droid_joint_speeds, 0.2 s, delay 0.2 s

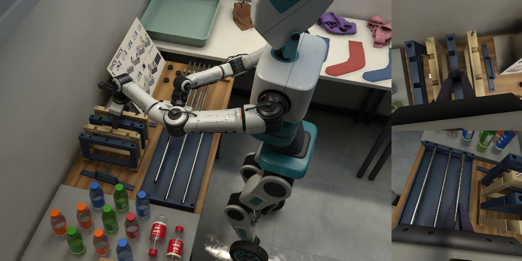R joints 46 -2 -59 74 -127 74 -43, 448 164 797, 1 50 -86, 98 16 11, 12. L joints 79 21 -81 49 -108 78 37, 667 226 862, 20 3 -98, 15 -99 0, 24. Torso joints 366. Base. Camera -28 1222 2174, 21 -63 -75, -93 -37 4

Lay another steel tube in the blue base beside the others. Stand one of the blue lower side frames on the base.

[0.02, -0.21, -0.05, -0.38, -0.01, -0.19, -0.10, 1.00, 0.00, 0.00, 0.00, 0.00, 0.00, 0.00, 0.00, 1.00, 0.000, 0.000, 0.000, 0.00]
